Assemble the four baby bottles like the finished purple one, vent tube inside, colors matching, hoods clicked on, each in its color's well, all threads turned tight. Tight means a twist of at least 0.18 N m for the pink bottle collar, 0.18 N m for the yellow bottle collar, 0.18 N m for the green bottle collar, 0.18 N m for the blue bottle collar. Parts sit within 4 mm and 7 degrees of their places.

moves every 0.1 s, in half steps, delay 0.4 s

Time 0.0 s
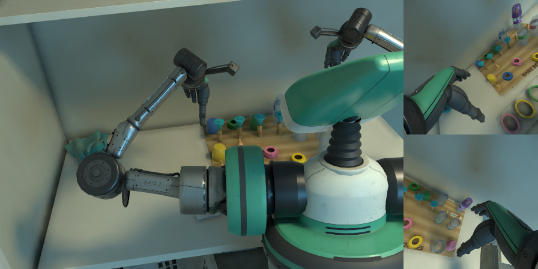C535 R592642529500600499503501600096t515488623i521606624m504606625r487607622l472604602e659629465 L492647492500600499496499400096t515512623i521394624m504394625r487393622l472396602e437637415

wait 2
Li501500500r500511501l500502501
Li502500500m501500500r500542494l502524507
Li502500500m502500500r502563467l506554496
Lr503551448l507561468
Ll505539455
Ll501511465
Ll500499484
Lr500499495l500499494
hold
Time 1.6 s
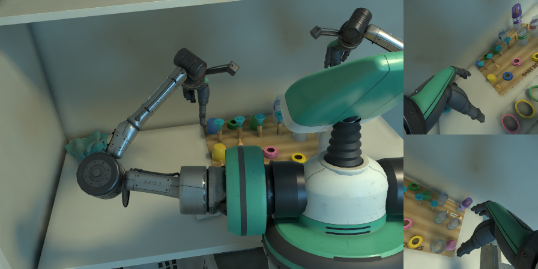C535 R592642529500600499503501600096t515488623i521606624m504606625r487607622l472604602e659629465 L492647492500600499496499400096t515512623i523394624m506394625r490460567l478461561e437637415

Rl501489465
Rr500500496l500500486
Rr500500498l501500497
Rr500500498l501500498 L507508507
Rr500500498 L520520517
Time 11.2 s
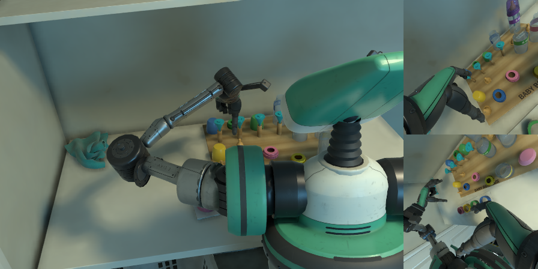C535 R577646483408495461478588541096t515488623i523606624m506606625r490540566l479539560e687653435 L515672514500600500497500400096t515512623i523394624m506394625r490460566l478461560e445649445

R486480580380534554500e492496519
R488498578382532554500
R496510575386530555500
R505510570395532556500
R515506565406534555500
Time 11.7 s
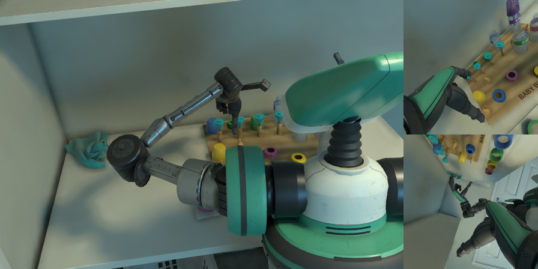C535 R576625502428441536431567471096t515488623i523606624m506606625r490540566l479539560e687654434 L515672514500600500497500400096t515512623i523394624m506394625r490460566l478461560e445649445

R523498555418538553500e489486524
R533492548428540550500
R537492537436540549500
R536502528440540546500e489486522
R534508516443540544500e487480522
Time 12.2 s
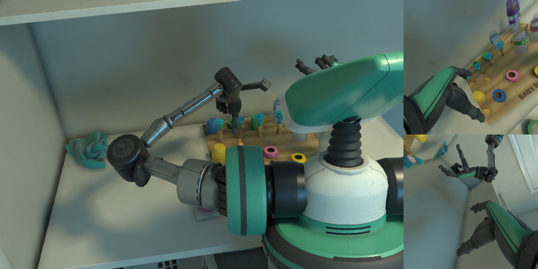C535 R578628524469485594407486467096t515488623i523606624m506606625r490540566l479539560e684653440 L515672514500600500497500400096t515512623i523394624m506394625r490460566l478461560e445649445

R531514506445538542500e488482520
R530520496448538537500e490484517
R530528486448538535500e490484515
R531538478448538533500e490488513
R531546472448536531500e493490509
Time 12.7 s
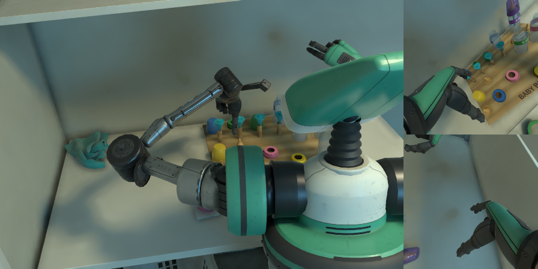C535 R588631534499537593421442523096t515488623i523606624m506606625r490540566l479539560e681649446 L515672514500600500497500400096t515512623i523394624m506394625r490460566l478461560e445649445

R530552466447536529500e499494504
R531558458447536525500e498496502
R528556452448532521500
R526550452452528516500
R522542455459526511500
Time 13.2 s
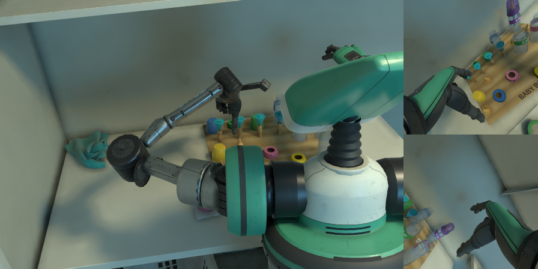C535 R597642528507578562458446573096t515488623i523606624m506606625r490540566l479539560e678646449 L515672514500600500497500400096t515512623i523394624m506394625r490460566l478461560e445649445

R519534457465522509500
R513526462471518506500
R512520470476514505500
R509514477482510502500
R506508485488508502500
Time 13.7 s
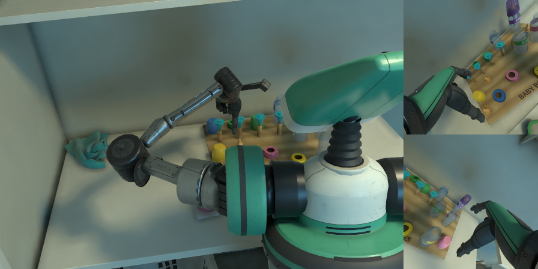C535 R604656515503598521490480597096t515488623i523606624m506606625r490540566l479539560e679645449 L515672514500600500497500400096t515512623i523394624m506394625r490460566l478461560e445649445

R501502492
hold
hold
hold
B497500502
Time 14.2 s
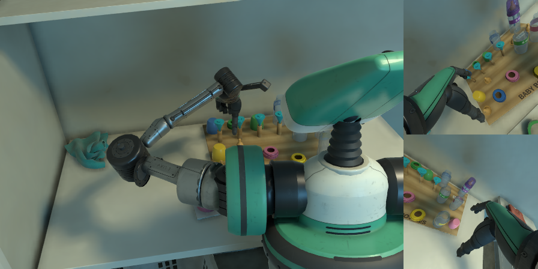C535 R607662506500600501503499600096t515488623i523606624m506606625r490540566l479539560e679646449 L515672514500600500497500400096t515512623i523394624m506394625r490460566l478461560e445649445

B485498507
B469496513
B456495519
B450494522
R501496492 B451494522
B461495517
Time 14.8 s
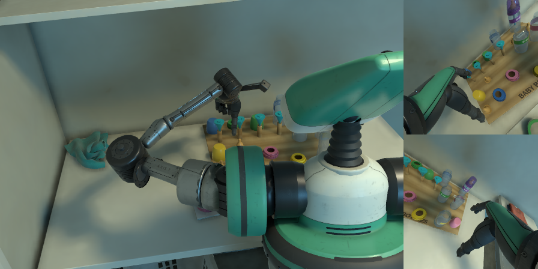C535 R606662506500600500502500600096t515488623i523606624m506606625r490540566l479539560e678646448 L514672513500600499498499400096t515512623i523394624m506394625r490460566l478461560e445649442

R501506508498500500500 B478497510
B494499506
B502500510
B503500520
B503499532
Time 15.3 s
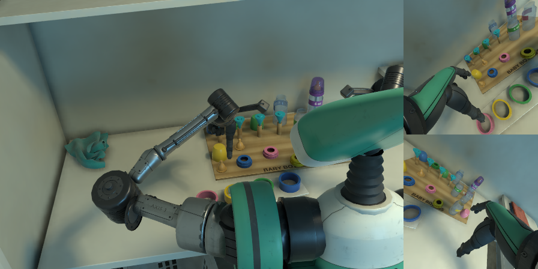C535 R600661482500600501495499600096t515488623i523606624m506606625r490540566l479539560e677646432 L508671482500600501505501400096t515512623i523394624m506394625r490460566l478461560e444649409

B503499542
B504499552
B505499560
B506499567
B507499573
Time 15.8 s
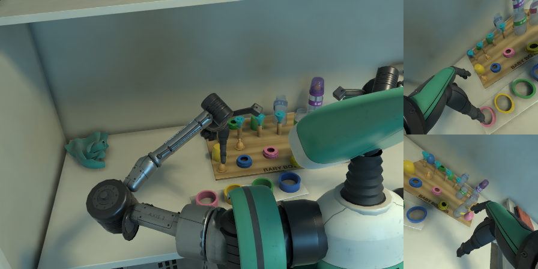C535 R593662485500600500489500599096t515488623i523606624m506606625r490540566l479539560e673646438 L501672480500600500511500401096t515512623i523394624m506394625r490460566l478461560e442649401

B507498577
B507498579
B507498580
B507499579
B507499576
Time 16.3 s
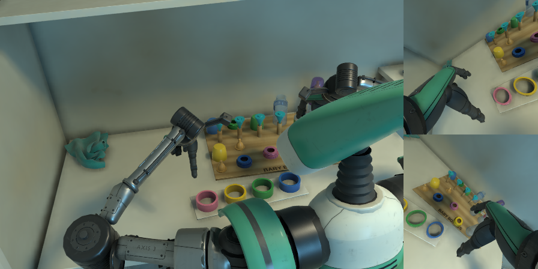C535 R565662490500600500467500594096t515488623i523606624m506606625r490540566l479539560e653646463 L477672464500600500533500406096t515512623i523394624m506394625r490460566l478461560e437649374

R500498500 B507499570
B506498564
B505498557
B504499548
B503499538
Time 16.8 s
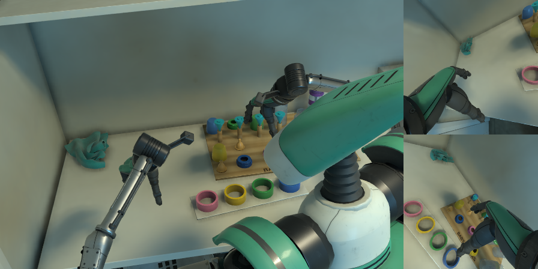C535 R529662488500600500441500581096t515488623i523606624m506606625r490540566l479539560e621646487 L452672438500600500559500419096t515512623i523394624m506394625r490460566l478461560e440649340

B502500527
B502500516
hold
hold
hold
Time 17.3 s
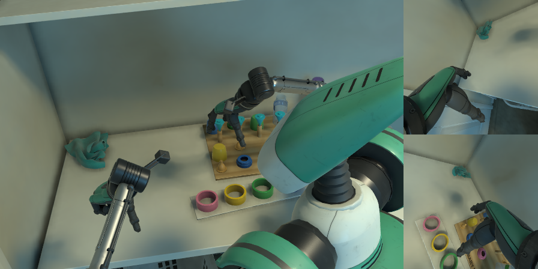C535 R506662481500600500426500567096t515488623i523606624m506606625r490540566l479539560e596646498 L440672416500600500574500433096t515512623i523394624m506394625r490460566l478461560e448649318

hold
hold
hold
hold
hold
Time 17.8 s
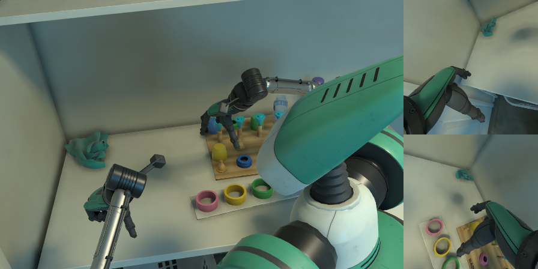C535 R503662479500600500424500565096t515488623i523606624m506606625r490540566l479539560e592646499 L438672413500600500576500435096t515512623i523394624m506394625r490460566l478461560e449649315

R502488498e494504499 L502488500e501504504
R502470498e487504494 L502470498e503502508
R502454498502500502500e487494490 L502454498e507490509
R502448498e486486488 L502448498500500502500e508484511
R502448498500500500500e482486486 L502448498e508488517
R500454500e484488486 L500454500500500500500e508490517
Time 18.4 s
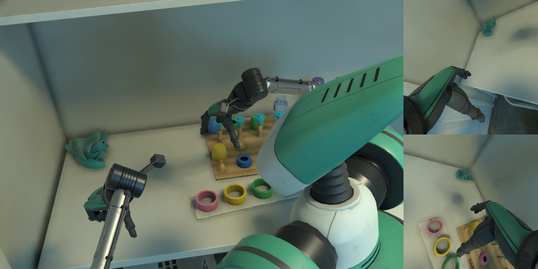C535 R503661479500600500424500565096t515488623i523606624m506606625r490540566l479539560e592646499 L438671413500600500576500435096t515512623i523394624m506394625r490460566l478461560e449650316

R498466502e490490485 L498466502e510490513
R498486502500500498500e492498485 L498486502498500498500e511498511
R498498502e493508491 L498500500e507508509
Re496508497
hold
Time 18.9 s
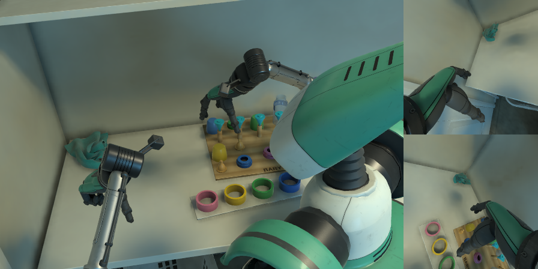C535 R503647479499600500424499565096t515488623i523606624m506606625r490540566l479539560e588643496 L439657412499600501576501435096t515512623i523394624m506394625r490460566l478461560e451646319

hold
hold
R510496513500506500500e515488504 L505496505506498497500
R520498530500514500500t500503501i500494501m500497500e535474507 L508496513511496494500t500497501i500506501m500503500
R533504552500524500500t500508501i500489501m500492500e560466508 L513504524519494489500t500492501i500511501m500508500
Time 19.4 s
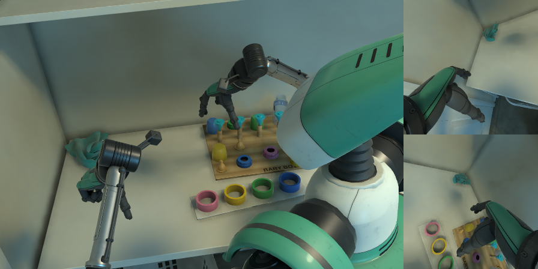C535 R503646479500600500424500565096t515488623i523606624m506606625r490540566l479539560e586644494 L438656413500600500576500435096t515512623i523394624m506394625r490460566l478461560e452647321

R543512569500532500500t500512501i501486501m500488500e567474503 L519512534524492487500t500488501i501513501m500512500
R551518578500536500500t500512500i501488500m500488500 L523518539528490486500t500489500i501505500m500511500
R553522582500538500500t500511500i500489500m500488500 L524522541532490484500t500496500i500503500m500505500
R553524584500538500500t500512500i500496500m500488500 L522526543532488484500t500496500i500502500m500502500l500500499
R551524582500538500500t500507500i500495500m500495500 L522528545532488484500t500499500i500502500m500502500
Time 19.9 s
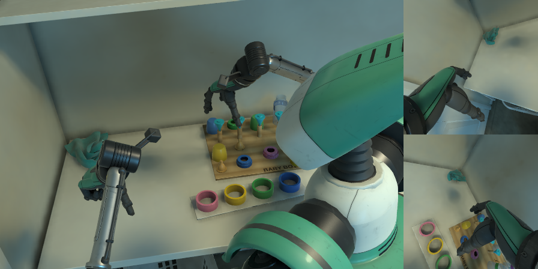C535 R506646485500600500431500572095t515491624i523599625m506603625r490540566l479539560e593639495 L440656416504600507577501437095t515509624i523401625m506397625r490460566l478461560e452648321

R551524582500538500500t500505500m500495500 L526532547532490484500
R551526582502536500500t500509500i500494500m500496500r500500499l500500499 L527534549532490484500
R551526582502536500500t500501500i500499500m500498500 L527534551532488484500
R551528582502538500500t500508499i499496499m500496499 L529536553532488482500
R551528584500538500500t500497500i500502500m500501500 L531540554532488482500
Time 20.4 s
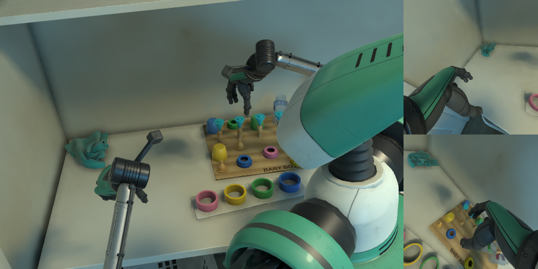C535 R520652507500600499460501591061t515509624i524585626m506585625r490540566l479539560e608638494 L447662428516592535584506446075t515498624i524409626m506407625r490460566l478461560e456656320

R551528582500538500500i500502500m500501500 L532542558532488484500
R553530582502538500500r500500501 L532544562532488484500
R551530582502538500500e504498499 L535550566532490484500
R551532582500538500500 L538554572532490484500
R551530582502538500500 L540558575530488484500
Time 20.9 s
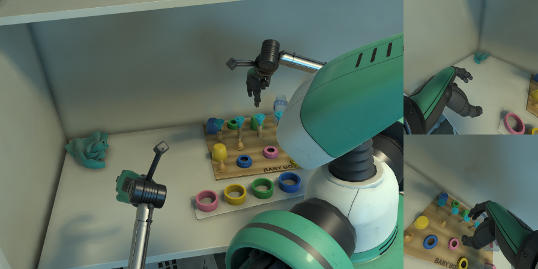C535 R534660529500600499493501600049t515516624i523580625m506581625r490540566l478539559e616638492 L455671443525574562590506457074t515498624i524409626m506409625r490460566l478461559e462669323

R551532582502536500500 L543560579528488486500
R551534582502536500500 L543562577525490489500e584552557
R549534578500536500500 L539558569517494492500
R544534571500534500500 L530552557511496494500
R533530554502526500500 L517546534
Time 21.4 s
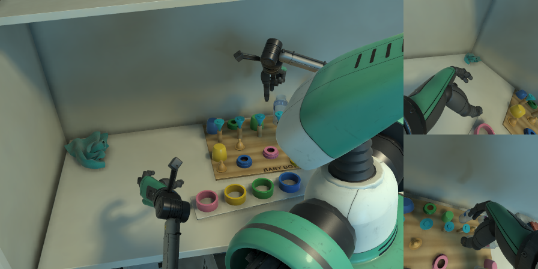C535 R547668552500600500528500596056t515512624i524582625m506582625r490540566l478539559e617638491 L465684462528549583594503467074t515498624i524409626m506409625r490460566l478461559e478688333

R521524536502516500500 L508536513
R510512517502508500500 L502520502500498500500
hold
hold
hold
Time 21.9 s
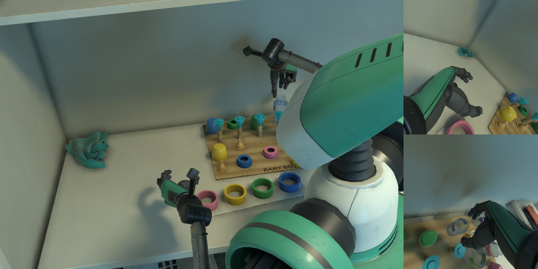C535 R560678571500600499556501583056t515512624i524582625m506582625r490540566l478539559e609641493 L474697479527534590596500471074t515498624i524409626m506409625r490460566l478461559e495697346

hold
hold
R502508500
R504518501
R502524502
R502526502t500503500i500497500m500497500
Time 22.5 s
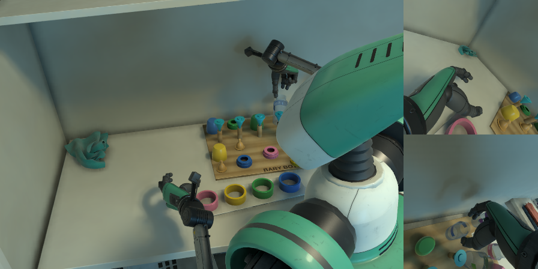C535 R561679573500600500559500581056t515512624i524582625m506582625r490540566l478539559e608642493 L475700479526534590596500472074t515498624i524409626m506409625r490460566l478461559e497698346

R500524500t500506500i500495500m500495500
R500520500i500495500
R500510498t500504500i500495500m500495500
Rt500504500i500495500m500495500 L500500500
R500500500t500504500i500495500m500495500
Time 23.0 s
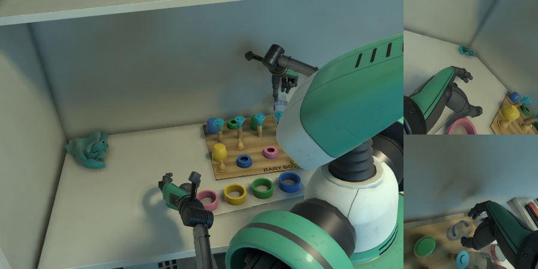C535 R562684574500600500559500581055t515512624i524582625m506582625r490540566l478539559e608643493 L475700479526534590596500472074t515498624i524409626m506409625r490460566l478461559e497698346

Rt500504500i500495500m500495500
Rt500504500i500495500m500495500
Rt500504500i500495500m500495500
Rt500499500i500495500m501500500
Rt500503499i500499499m500499499
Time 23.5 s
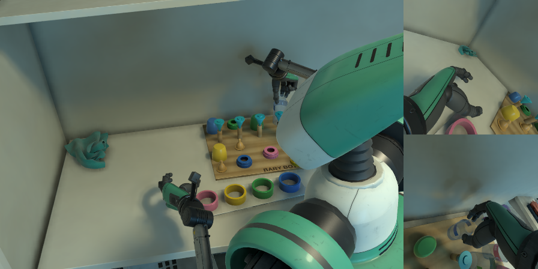C535 R562687574500600500559500581039t515520624i524574625m506574625r490540566l478539559e608644493 L474700479526534590596500472074t515498624i524409626m506409625r490460566l478461559e497698346

R500494500t500510498i499497499m500496499r500500498l501500499
R500474500t501518496i499495498m500493498r500500497l501500497
R500448498t501513497i499495499m500494498
R496418497500498500500t501512498i500494499m500493498r500500497l501500497e495472507
R487402492500494500500r500500497
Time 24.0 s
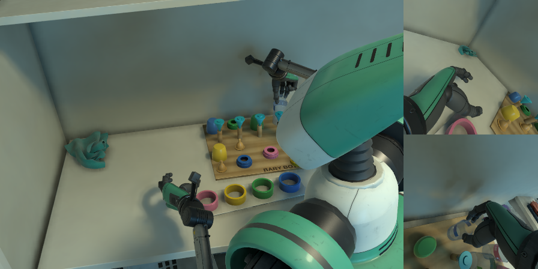C535 R562687574500600500559500581034t515520625i524568625m506570625r490540566l478539559e608644493 L474700479526534590596500472074t515498624i524409626m506409625r490460566l478461559e497698346

R465402482500484500500l500501498
R442414473500474498500t501513497i499494499r500500497l500500498
R425434464500468498500t502515497i499493499m500492498l500500498
R416456457500464500500t502517496i499492498m499491497r500501497l500501498
R415474453500462500500l500501498
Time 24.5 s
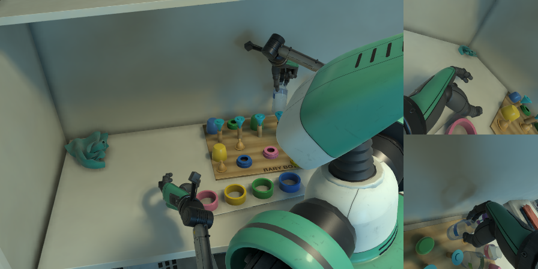C535 R560671573500600500557500582031t515523624i524568625m506570625r490540562l479539555e607639494 L475700479526534590596500472074t515498624i524409626m506409625r490460566l478461559e497698346

R419482452500460500500r500501498
R421490450500460500500r500501498l500501499e486498502
R422498448498460500500
R424504444498462500500t501515496i498494498m500493497r499501499l500501499
R426508441500462502500t501513497m500493498r499501499
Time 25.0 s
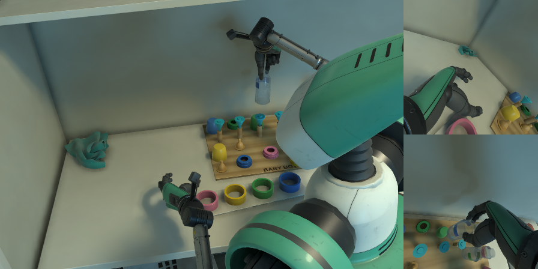C535 R541656563500600500531500595030t515523624i524568625m506569625r490540558l479541552e601637495 L474700479526534590596500472074t515498624i524409626m506409625r490460566l478461559e497698346

R430512441500460502500t501512498i499495499m500494498r500502499
R431514439500460500500
R433516436500462500500r500501500
R435522434498462500500t501512497e486508498
R436524432498460500500
